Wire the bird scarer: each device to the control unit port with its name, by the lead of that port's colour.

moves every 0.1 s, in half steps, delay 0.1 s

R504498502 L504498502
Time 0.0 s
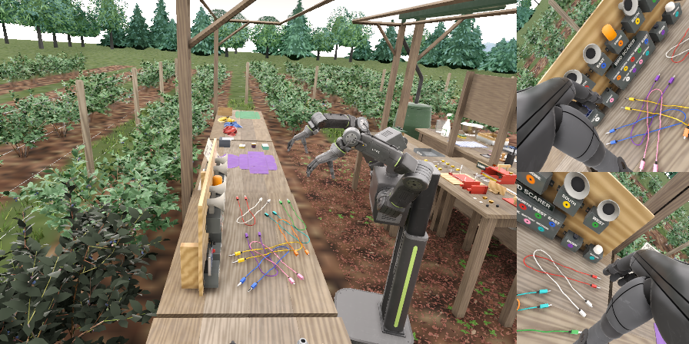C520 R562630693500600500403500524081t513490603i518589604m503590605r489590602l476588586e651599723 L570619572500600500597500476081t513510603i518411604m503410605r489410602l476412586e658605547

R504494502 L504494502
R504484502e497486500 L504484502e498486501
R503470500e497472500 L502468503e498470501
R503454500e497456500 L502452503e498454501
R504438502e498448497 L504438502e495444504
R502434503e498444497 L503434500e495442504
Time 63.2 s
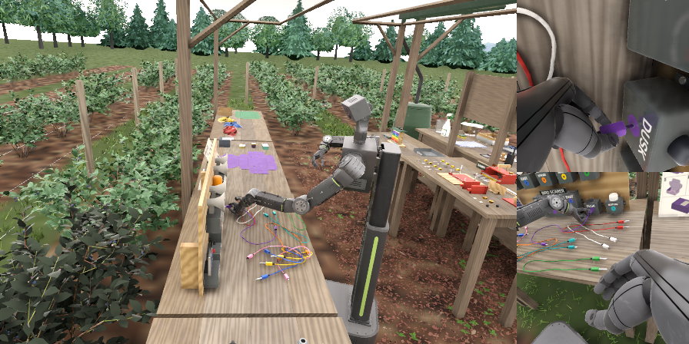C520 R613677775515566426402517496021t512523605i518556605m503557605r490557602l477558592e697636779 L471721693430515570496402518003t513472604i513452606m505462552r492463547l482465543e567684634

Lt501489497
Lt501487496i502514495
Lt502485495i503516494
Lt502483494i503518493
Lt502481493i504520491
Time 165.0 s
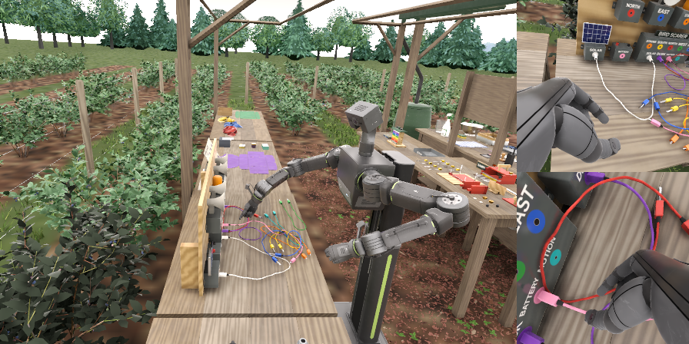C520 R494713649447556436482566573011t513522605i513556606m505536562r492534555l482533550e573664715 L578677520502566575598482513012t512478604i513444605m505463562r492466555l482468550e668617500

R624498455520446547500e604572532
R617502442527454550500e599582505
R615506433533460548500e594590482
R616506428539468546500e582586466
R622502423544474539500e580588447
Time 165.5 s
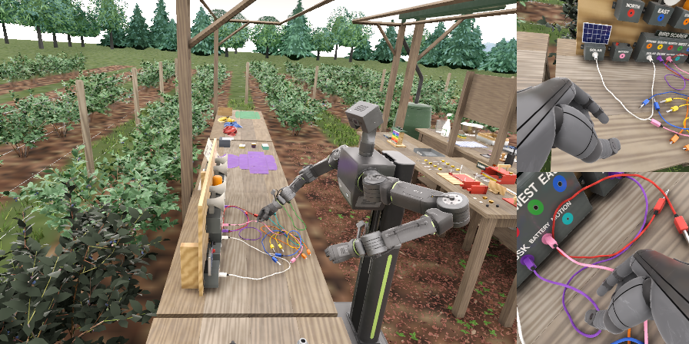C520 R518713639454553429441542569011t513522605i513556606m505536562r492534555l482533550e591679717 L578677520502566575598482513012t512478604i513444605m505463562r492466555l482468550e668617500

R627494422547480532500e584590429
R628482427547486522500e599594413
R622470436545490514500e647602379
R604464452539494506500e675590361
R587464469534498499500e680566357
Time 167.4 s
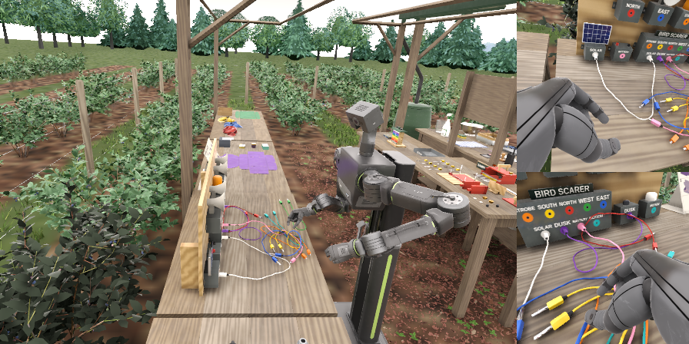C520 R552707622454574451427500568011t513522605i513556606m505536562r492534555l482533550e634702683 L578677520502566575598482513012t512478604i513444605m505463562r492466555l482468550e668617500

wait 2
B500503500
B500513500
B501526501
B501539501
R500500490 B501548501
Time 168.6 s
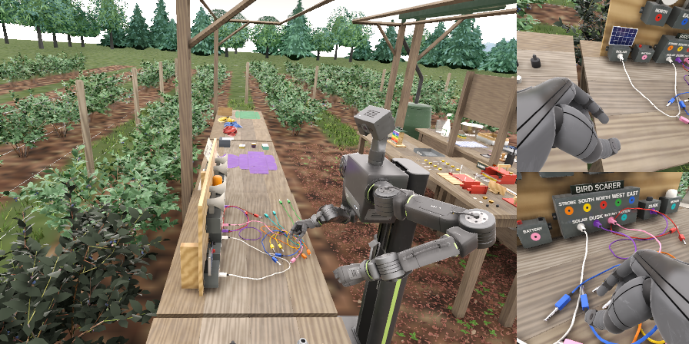C520 R553707587454574451427500568011t513522605i513556606m505536562r492534555l482533550e634702648 L579677485502565576598482513012t512478604i513444605m505463562r492466555l482468550e670617465

B500514500
hold
hold
hold
hold
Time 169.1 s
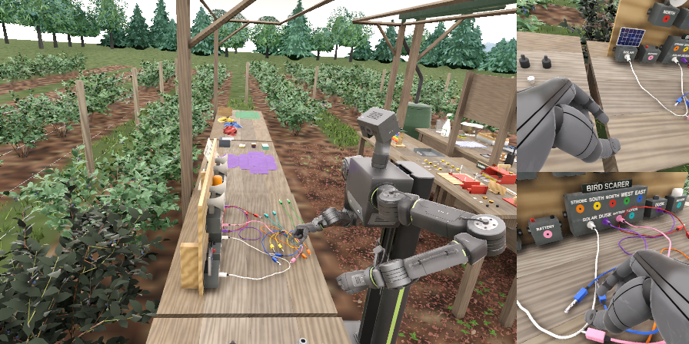C520 R553707583454574451427500568011t513522605i513556606m505536562r492534555l482533550e634702644 L580677482502566575597482513012t512478604i513444605m505463562r492466555l482468550e670617461

hold
hold
hold
hold
R511506514e525494504
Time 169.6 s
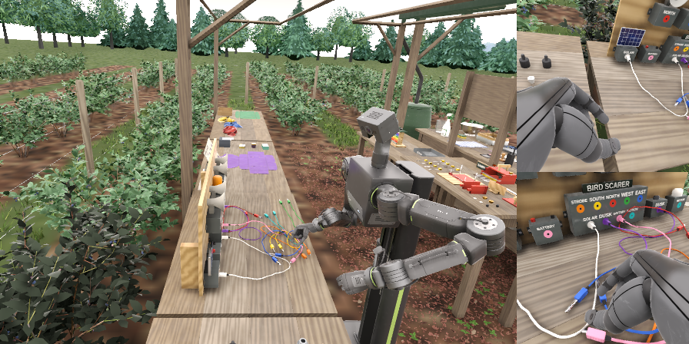C520 R553707582454574451427500568011t513522605i513556606m505536562r492534555l482533550e634702644 L580677481502566575597482513012t512478604i513444605m505463562r492466555l482468550e670617461

R521516524e553488508
R532534536e582478513
R537550540e597470512
R532560536e589470505
R522560526e562476503
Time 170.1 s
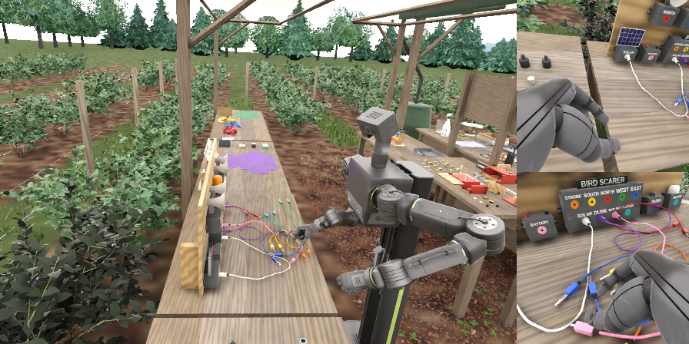C520 R558712587454574451427500568011t513522605i513556606m505536562r492534555l482533550e648698646 L580677481502566575598482513012t512478604i513444605m505463562r492466555l482468550e670617461

R512550516
R506536508
R502522503
hold
hold
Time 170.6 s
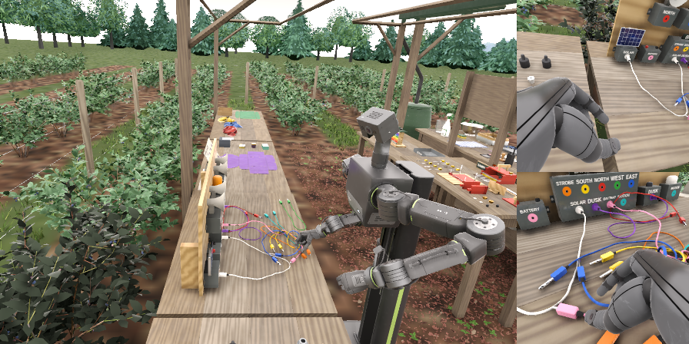C520 R560720590454574451427500568011t513522605i513556606m505536562r492534555l482533550e653696646 L580677481502566575597482513012t512478604i513444605m505463562r492466555l482468550e670617461

hold
hold
R490498490502498496500
R478500477507496492500
R465514464513492488500
R460528457516490485500
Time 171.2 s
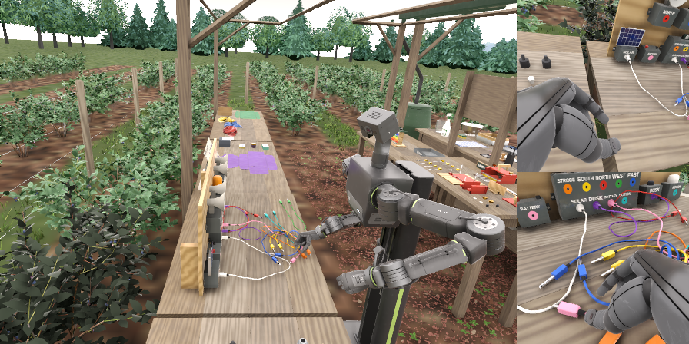C520 R558721588456576452426500567011t513522605i513556606m505536562r492534555l482533550e649698643 L580677481502566575598482513012t512478604i513444605m505463562r492466555l482468550e670617461

R466538465
R478538477507494492500
R490532490
R495524496
hold
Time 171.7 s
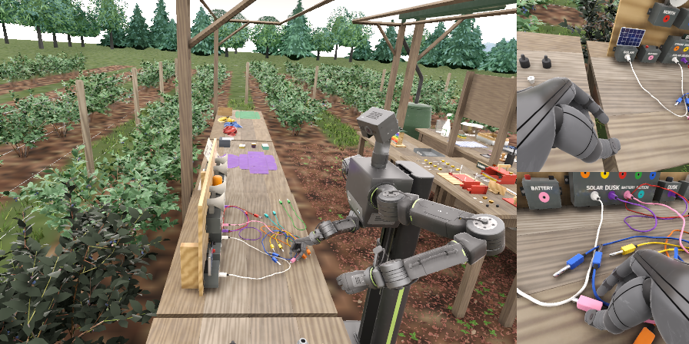C520 R553728582463582456423500564011t513522605i513556606m505536562r492534555l482533550e643701638 L580677481502566575597482513012t512478604i513444605m505463562r492466555l482468550e670617461

hold
hold
Rt500504500i500496500
Rt500506500i500494500
hold
Rt500506500i501492500
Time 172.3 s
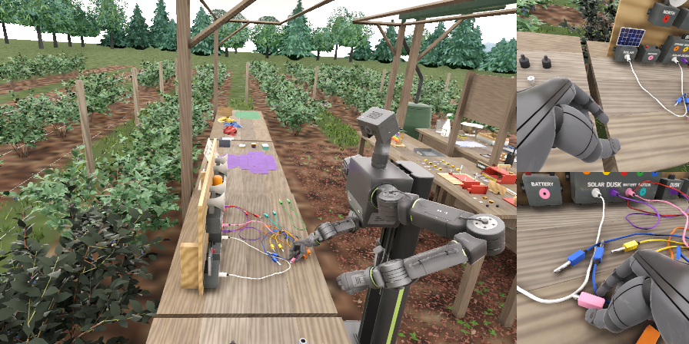C520 R553729582463582455423500564006t513526605i513554606m505536562r492534555l482533550e643701638 L580677481502566575597482513012t512478604i513444605m505463562r492466555l482468550e670617461

R501502502500500500500t500506500i501492500
Rt500501500i501491499
Rt500506498i501490497
Rt501516495i503481494m500500498r500500498l500500499
Rt502524491i505475489m500500497l501500498
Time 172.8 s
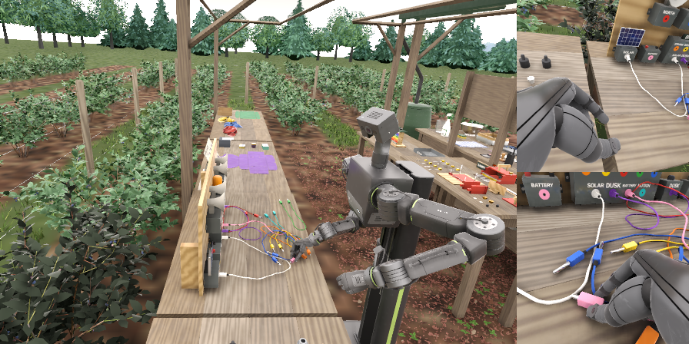C520 R553729582463582456423500564002t513528605i513550607m505536562r492534555l482533550e643701638 L580677481502566575597482513012t512478604i513444605m505463562r492466555l482468550e670617461

Rt502525490i505473488r500500497
Rm500500497l501501498
Rm500500497r500500498l501500498
Rr500500498
Rm500500497r500500498l500500498
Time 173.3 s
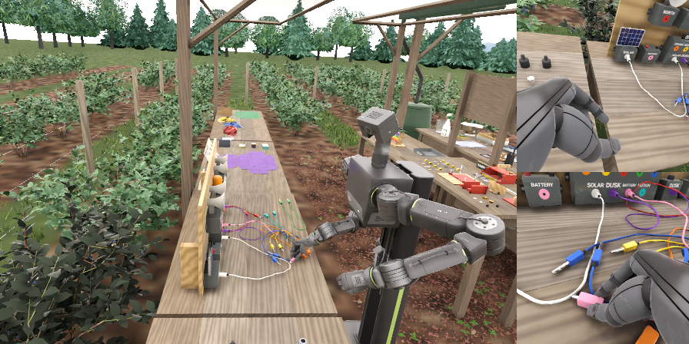C520 R553729582463582456423500564001t513529605i513549607m506536557r492534552l483533547e643701638 L580677481502566575598482513012t512478604i513444605m505463562r492466555l482468550e670617461

hold
Rm500500497r500500498l500500498
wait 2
R504500502m500501499r500501498l500501499e496500505
R506496505
R507494510
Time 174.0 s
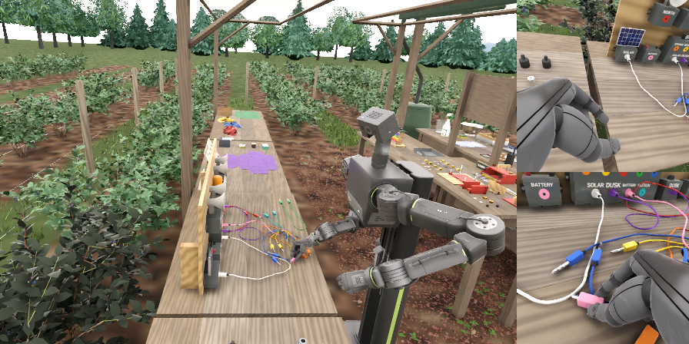C520 R553729582463582456423500564001t513529605i514549607m506537553r492535548l482534544e643701638 L580677481502566575597482513012t512478604i513444605m505463562r492466555l482468550e670617461

R510488513
R509472516496500501500
R505456516488500504500r499501499l500501499
R484446512475500506500
R458442507462500509500
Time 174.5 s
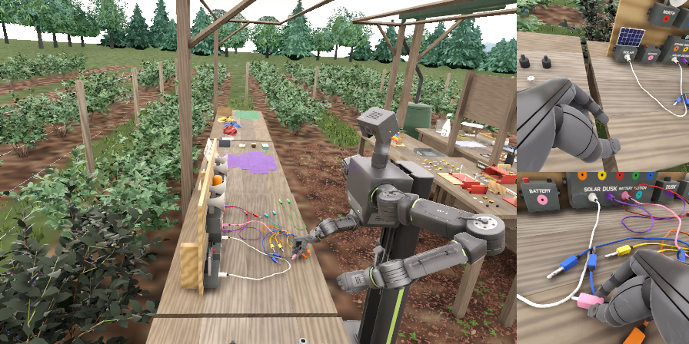C520 R553722584462577449423504564001t512529605i514549607m506537553r491535547l482535543e645700641 L580677481502566575598482513012t512478604i513444605m505463562r492466555l482468550e670617461

R430442503446504505500e453508518
R410444500438506501500e436512511
R400450497434510492500e416514505
R398458494434514485500e400512507
R400468490435516476500e399510496
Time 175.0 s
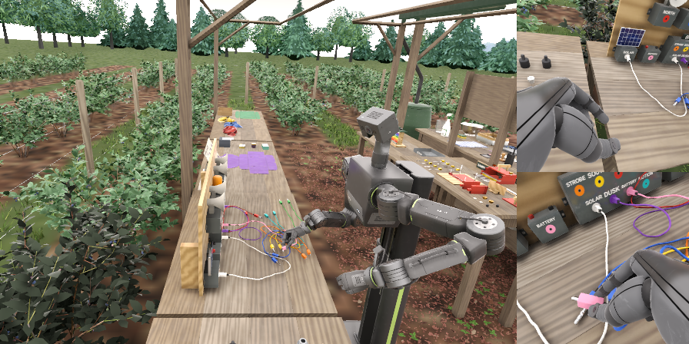C520 R538712583460555427426529561001t512529605i514549607m506537553r491536547l482535543e632702643 L580677481502566575597482513012t512478604i513444605m505463562r492466555l482468550e670617461

R403474488438518471500e395506494
R406480485440520467500e394500495
R408484484444520462500e389492499
R408490484447522460500e392488493
R407496483450522457500e393482491
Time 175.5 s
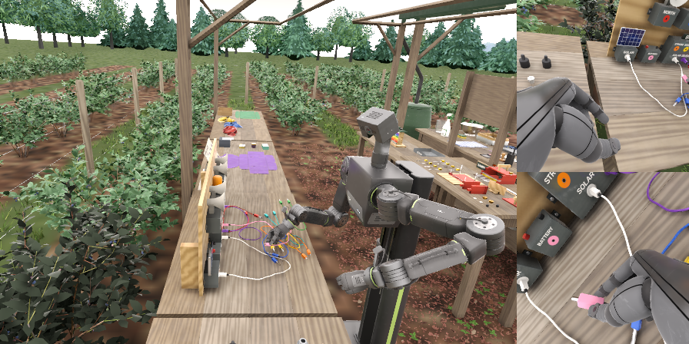C520 R519708579459531414445567551001t511529605i514549607m506537553r491536547l482535543e611702643 L580677481502566575597482513012t512478604i513444605m505463562r492466555l482468550e670617461

R407508483452524453500e392474493
R404520482454524452500e391466495
R400538483457526450500e393462491
R395552487460526450500e394456485
R397558490467526452500e403454471
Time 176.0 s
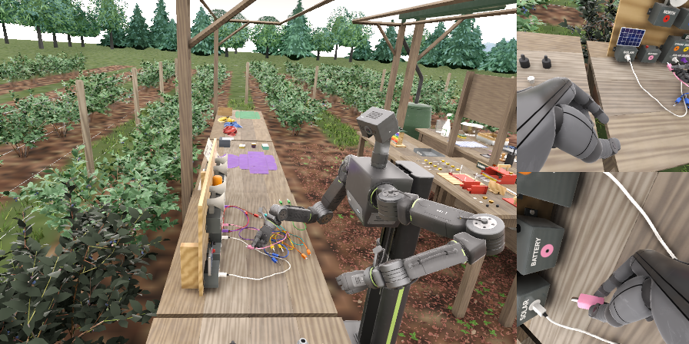C520 R499712575453519414479593532001t511529605i514549607m506537553r491536547l482535543e590696640 L579677481502566575597482513012t512478604i513444605m505463562r492466555l482468550e670617461

R404556495472524459500
R419542496479518468500
R435530496486512478500
R452516496492508486500
R464506499
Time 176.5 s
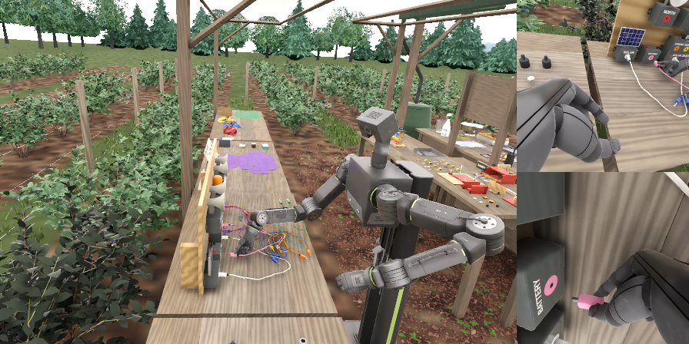C520 R482720573447517417503598518001t511529605i514549607m506537553r491536547l482535543e576688633 L579677481502566575597482513012t512478604i513444605m505463562r492466555l482468550e670617461

R478500501
R487498502
R494498502
hold
hold
